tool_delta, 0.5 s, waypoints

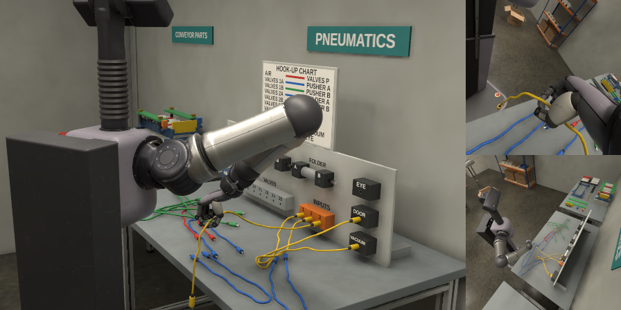R -64 511 1333, -9 98 -18, -89 0 46, 0, tips 14 34 90, 16 40 91, 6 37 53, -9 36 47. Base. Camera 1488, 0 23 97, 100 -1 0

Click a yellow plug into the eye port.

R503463417509500457500t505522483i506480480m500500500r500500500
